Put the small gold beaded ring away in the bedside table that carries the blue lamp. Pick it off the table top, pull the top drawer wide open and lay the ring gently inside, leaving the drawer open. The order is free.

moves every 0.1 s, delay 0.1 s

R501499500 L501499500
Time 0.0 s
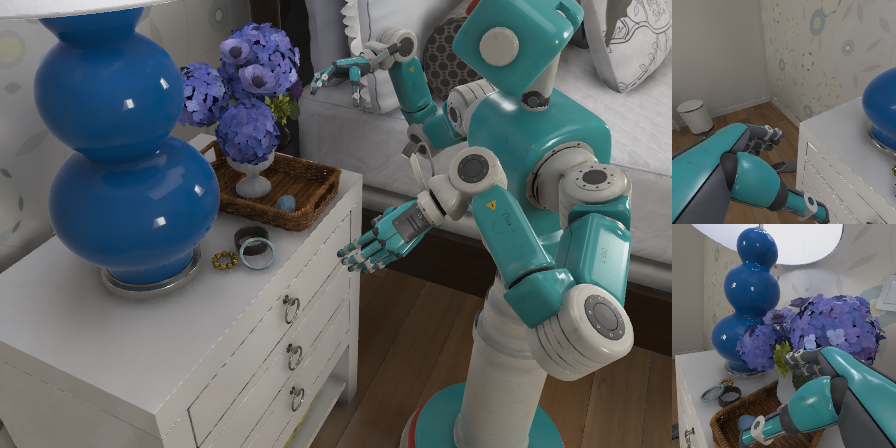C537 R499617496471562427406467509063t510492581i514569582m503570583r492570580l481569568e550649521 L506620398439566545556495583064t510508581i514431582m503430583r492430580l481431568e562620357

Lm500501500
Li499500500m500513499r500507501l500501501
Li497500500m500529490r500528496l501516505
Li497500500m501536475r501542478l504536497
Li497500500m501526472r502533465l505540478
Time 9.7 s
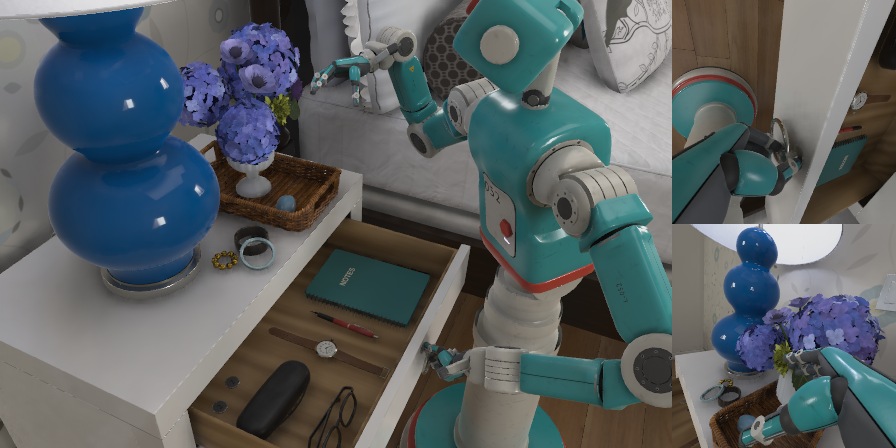C537 R499617496471562427406467509063t510492581i514569582m503569583r492570580l481569568e549648521 L536688413446500584500400500000t512471580i510459582m504471541r494471537l485472534e594641361

Ri496500500m501464475r501461481l504464497
Rm502474472r502467465l505460478
Rm501489480r502485469l503475470
Rl501493478
Rm500499496r500500495l500501489
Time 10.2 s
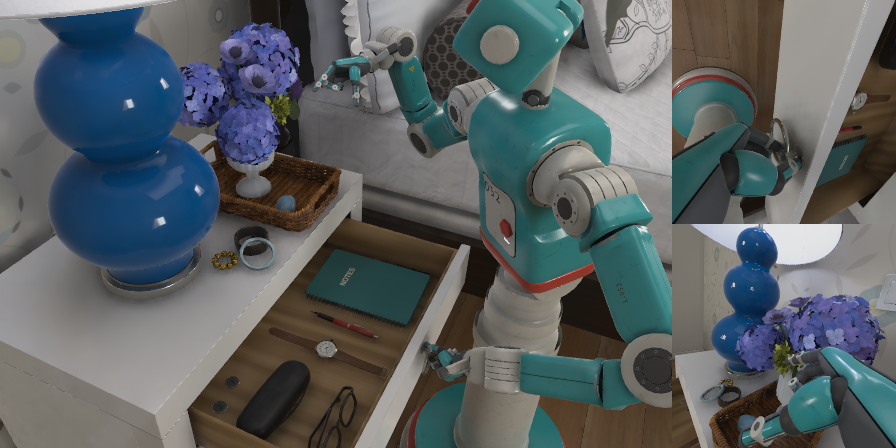C537 R499617496471562427406467509047t510492581i510569582m504529554r493526549l486525551e549648521 L536688413446500584500400500000t512471580i510459582m504471541r494471537l485472534e594641361

Rm500500497l500500497 L501500499500500500500
Rr500500499l500501498
Rl500500499
Lt505469472
hold
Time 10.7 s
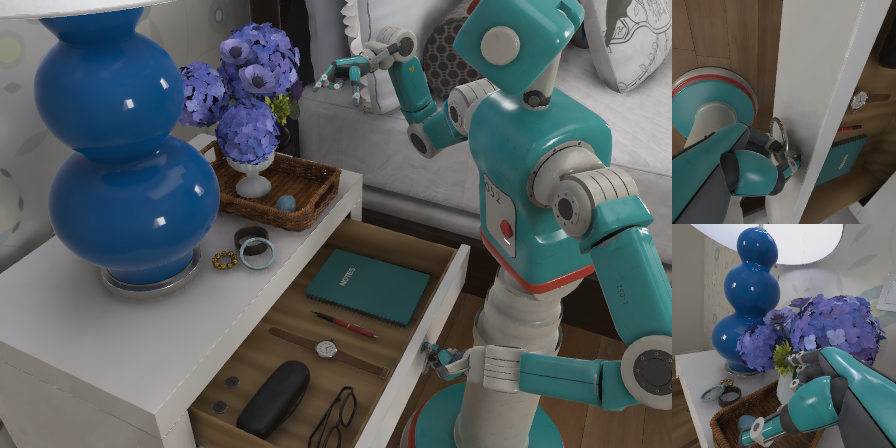C537 R499617496471562427406467509047t510492581i510569582m504529549r494526544l486526540e549649521 L536688413446500584500400500000t512470580i510459582m504471541r494471537l485472534e594641361

L501500500
hold
L501500499
hold
R501502495499499500500t500505501i500496501 Lt502478485i506529483
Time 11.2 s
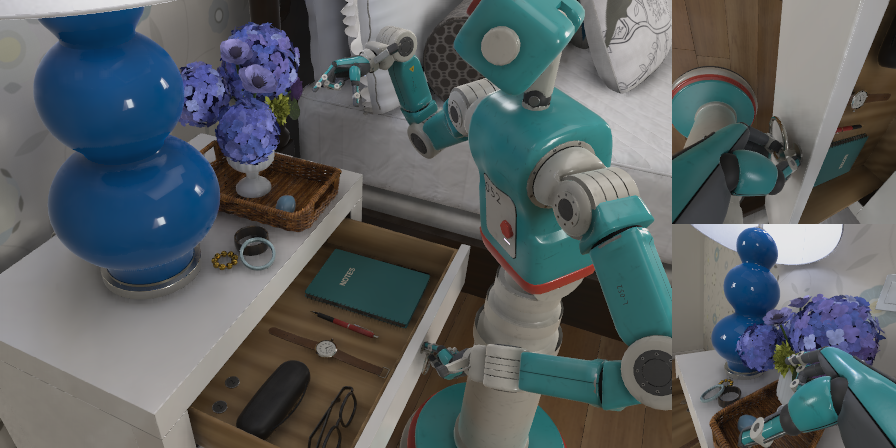C537 R499617496471562427406467509047t510492581i510569582m504529549r494526543l486525540e550649521 L536687413446500584500400500000t513469580i510459582m504471541r494471537l485472534e594641361

R499508483497495499500t500518503i500485503m500500499r500500499l500500499 Lt500494498i501508498
R497515471495491497500t500504501i500497501r499500500 L503501496t500502500i500499500
R495520462493488496500t501516501i501484501r500500499 L510502487t500503500i500496500
R493523457491486495500t500494499i500505499r500501500 L516503477t500508500i500494500m500500501r500500501l500500501
R491523453490485495500t500506500i500494500r500501500 L513502466t498509500i500494500m500500504r500501503l500501502
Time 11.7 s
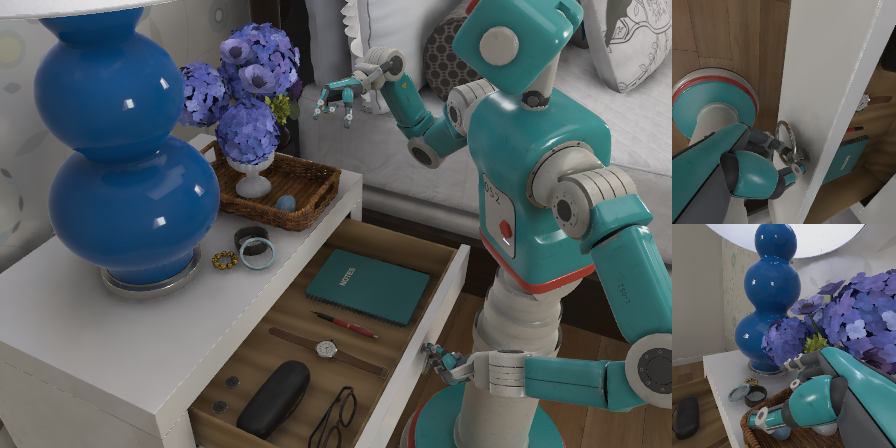C537 R497624483485557419404472498026t510506584i510555585m504529549r493526543l486525539e550652517 L538688410446500584500400500003t512476581i510455583m504471541r494471537l485472534e595640360

R489521455492487494500t500491498i500509498r500500501l500500501 L505500460t498510501i500496500r500500503l501502503
R489518463500495491500 L496499457i500500501m500500504r500501503l500501502
R490514472507502488500 L492498458i500502500m500500504r500500502l500500502
R491510478511506488500 L492498465l500500502
R491508482513508489500e473484501 L494499475t499501500r500501502
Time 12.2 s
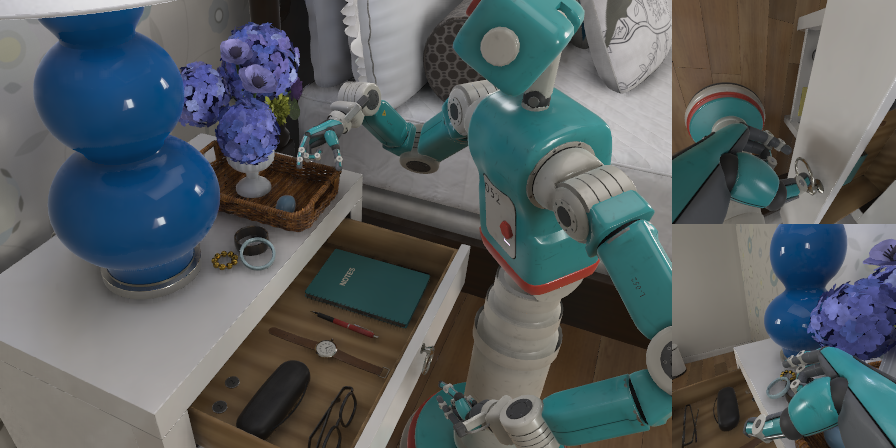C537 R492634463503555417401488488039t510498582i510564583m504529549r493527544l485525540e544654514 L538688388446500584500400500014t511485582i510452583m504471547r494472541l485474537e598635359

R491507485514509490500 L497500487m500500501r500501502
R490506487514510491500 Ll501500501
R490506489514511492500
R491506490514512492500 L501499501
R491506491514512493500
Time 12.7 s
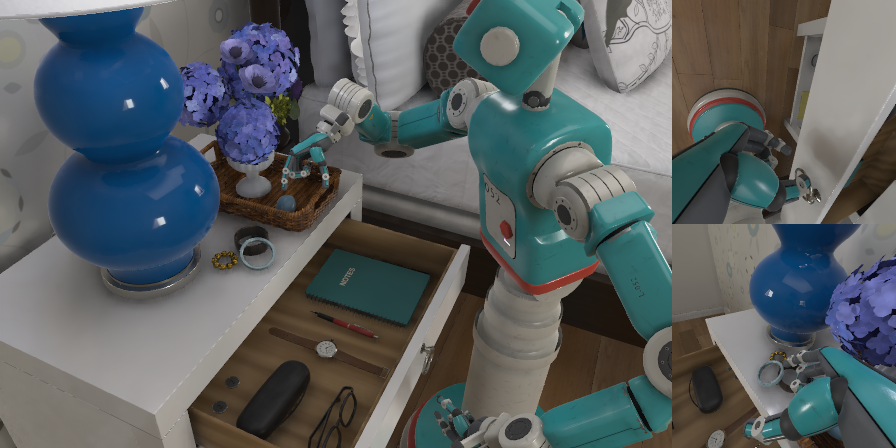C537 R486638455501574433400507506040t510497582i510565583m504529549r493527544l485525540e529645513 L536688383446500584500400500015t510486582i510452583m504471549r494473543l486474539e597636359

R490506491514512493500
R490507491513512494500
R490507491513512494500e480488480
R490507492513512494500e481483482
R489507493513513495500e482482482
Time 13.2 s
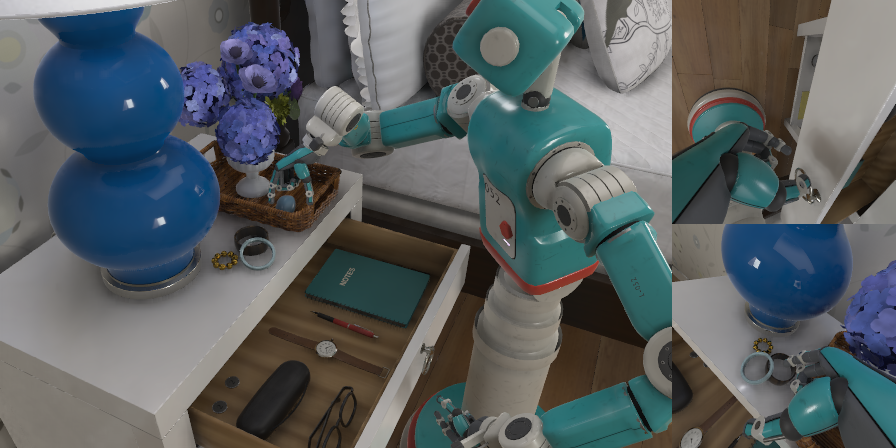C537 R480642451499589454406515531040t510497582i510565583m504529549r493527544l485525540e517639503 L536688383446500584500400500015t510486582i510452583m504471549r494473543l486474539e597635359

R489508493513514495500e484482481
R488509493513514496500e486483479
R485512492512514497500e488485477
R480515490511515499500e490487474
R476519489509514502500e492489471
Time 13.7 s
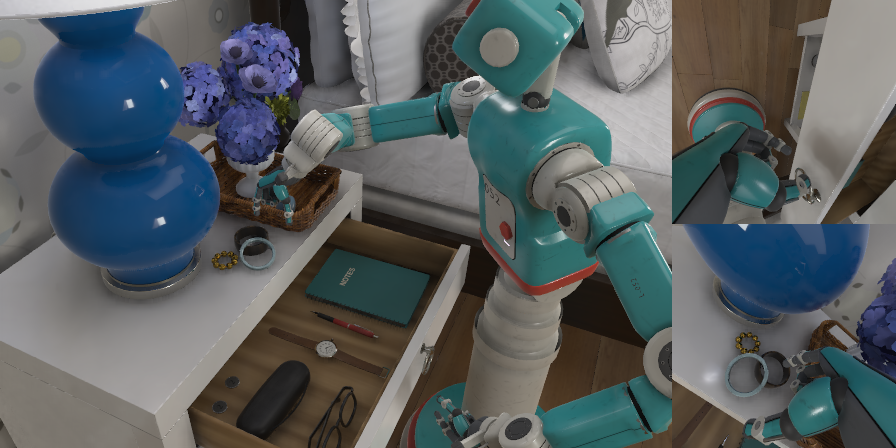C537 R473647448497597474417512555040t510497582i510565583m504529549r493527544l485525540e509630492 L536688383446500584500400500015t510486582i510452583m504471549r494473543l486474539e597635359

R475521489508513504500e495491470
R478520491507511504500e497493471
R484515493505508504500e499495475
R492508497
hold
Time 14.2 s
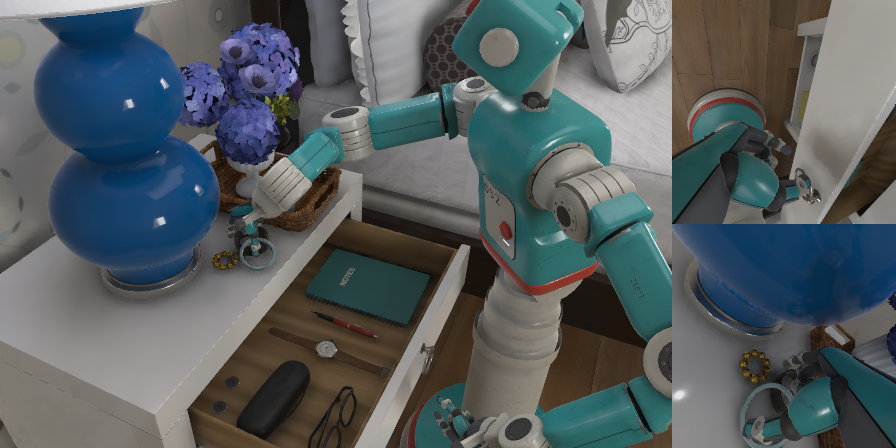C537 R461657442488599490431499573040t510497582i510565583m504529549r493527544l485525540e506626478 L536688383446500584500400500015t510486582i510452583m504471549r494473543l486474539e597635359

hold
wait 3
R502499502 L501500502
L500500502
R502499502
hold
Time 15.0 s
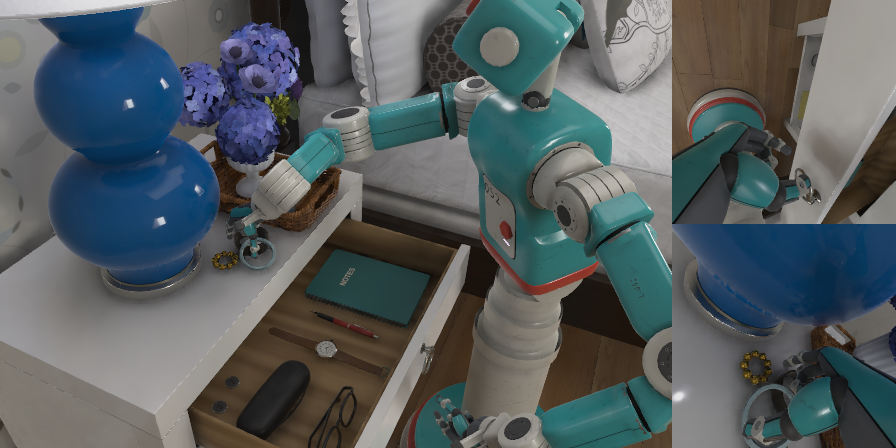C537 R460658442487599491432498573040t510497582i510565583m504529549r493527544l485525540e506626477 L536688384446500584500400500015t510486582i510452583m504471549r494473543l486474539e597636359

hold
R490507504e499497494
R480513506e500497488
R480515506
R487516505
R494514503
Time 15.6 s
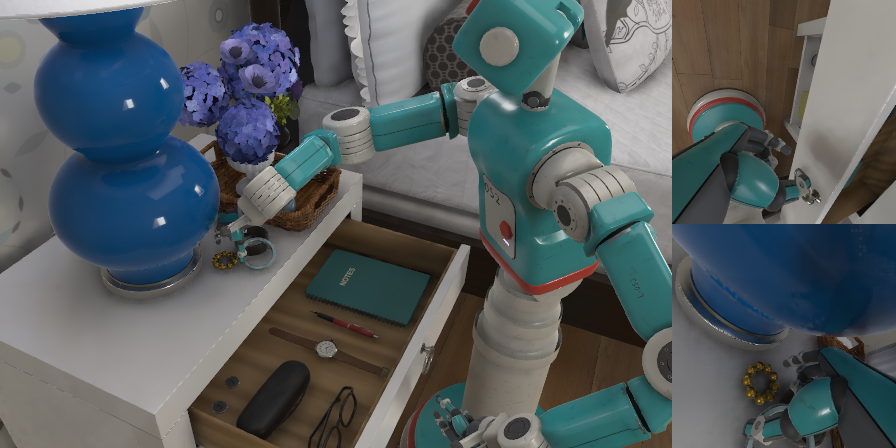C537 R455661444488599491432498573040t510497582i510565583m504529549r493527544l485525540e506625475 L536688383446500584500400500015t510486582i510452583m504471549r494473543l486474539e597636359

R499510502
R501506501
hold
R502499502
Rt500506500i500494500
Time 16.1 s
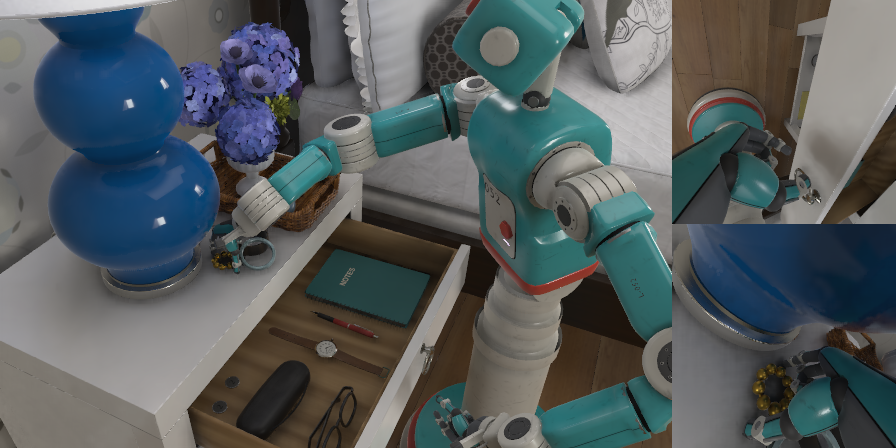C537 R452667444487599491432498573040t510497582i510565583m504529549r493527544l485525540e507627472 L536688384446500584500400500015t510486582i510452583m504471549r494473543l486474539e597636359

hold
Rt500506500i500495500
Rt500506500i500495500
Ri500494500
Rt500505500
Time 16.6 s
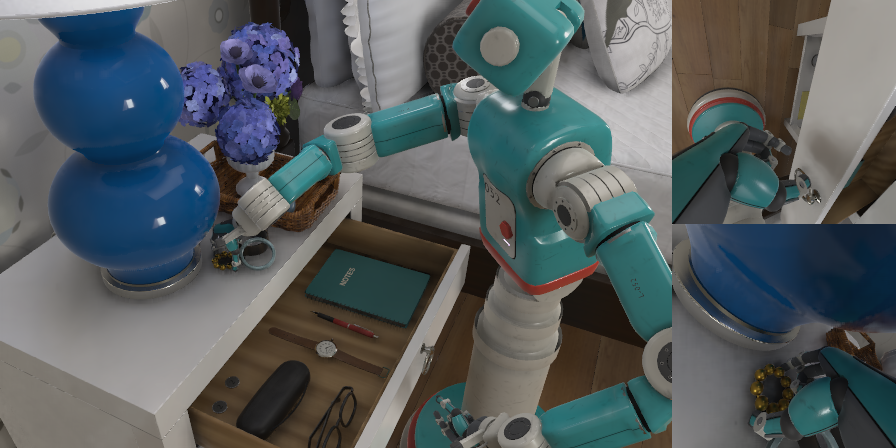C537 R452667444487599491432498573030t510503582i510558583m504529549r493527544l485525540e507627473 L536688383446500584500400500015t510486582i510452583m504471549r494473543l486474539e597636359

Rt500505500
Rt500512500i501490500m500500499r500500499l501500498
Rt500518498i501483498m500500498r500500498
hold
Rt501519497i501483497m500500498r500500498l501500498
Rt501513498i501488498m500500498r500500498
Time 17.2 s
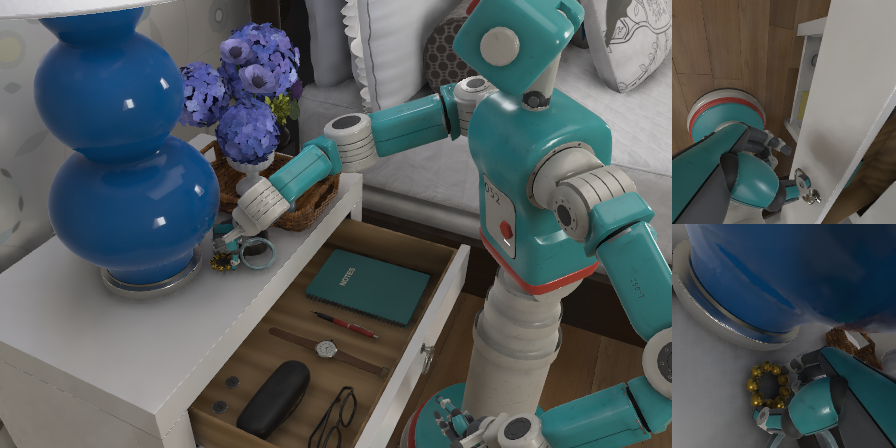C537 R452667444488599490432498573023t510508582i510553583m504529547r494527542l486525538e507627473 L536688383446500584500400500015t510486582i510452583m504471549r494473543l486474539e597636359

Rt500508499i501493499m500500498
Rm500500498r500500498l500500499
Rm500500498
R501499501r500501499l500501499
R502494501500501500500
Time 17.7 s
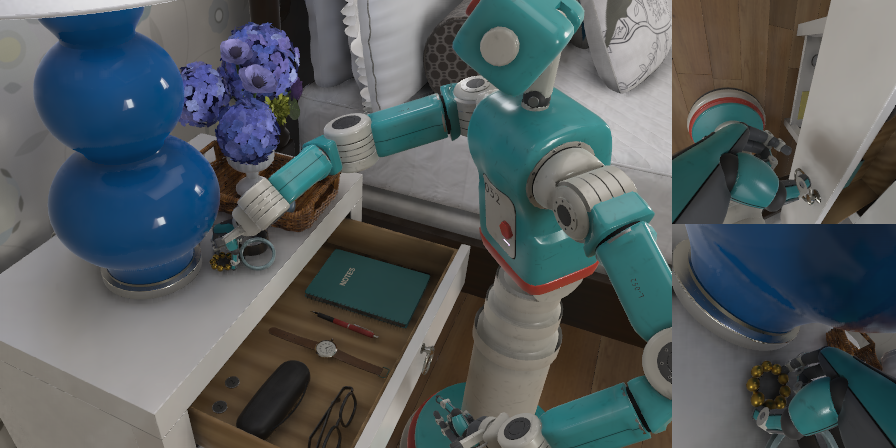C537 R452667444488599491432498573024t510507582i510553583m504529543r494527539l486526536e507627473 L536688383446500584500400500015t510486582i510452583m504471549r494473543l486474539e597636359

R503488500
R507483497
R512482495
R518486493500499500500
R522492493500498500500
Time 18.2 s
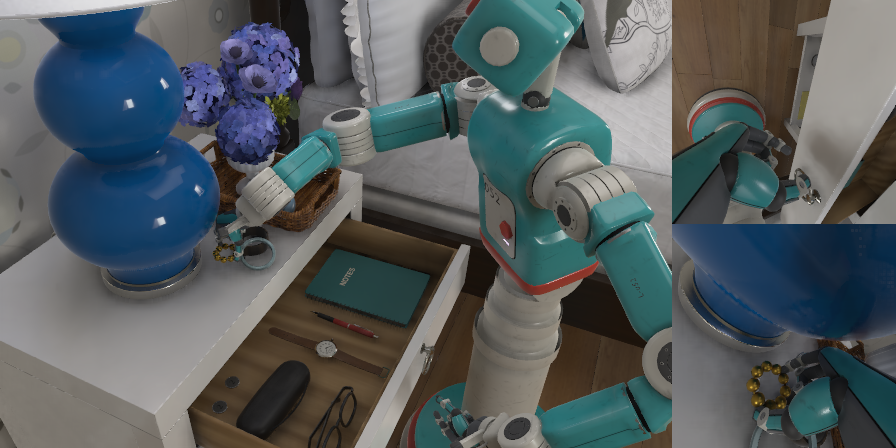C537 R455660442487599491432498574024t510508582i510553583m504529543r494527539l486526535e506624474 L536688383446500584500400500015t510486582i510452583m504471549r494473543l486474539e597636359

R515497497
R506499500
hold
hold
R513501495500498500500e499495500
R526502488500496500500e499494501
